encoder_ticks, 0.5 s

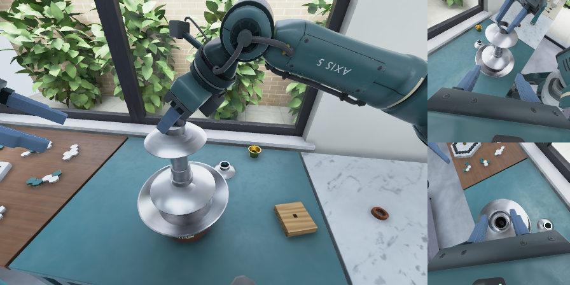R joints 101 13 -74 97 -86 66 13, 414 141 352, 17 64 -75, 97 -25 0, 48. L joints 19 65 36 121 -59 102 -16, 318 312 374, 36 -69 -63, -89 -46 0, 76. Torso joints 421. Base. Head 8 36. Camera 116 13 524, 80 12 -59, 14 -99 0
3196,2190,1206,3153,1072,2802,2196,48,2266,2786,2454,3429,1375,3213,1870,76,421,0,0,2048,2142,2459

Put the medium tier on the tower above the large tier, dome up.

3170,2201,1185,3181,1042,2780,2207,38,2266,2785,2454,3429,1375,3213,1870,76,421,0,0,2048,2142,2458
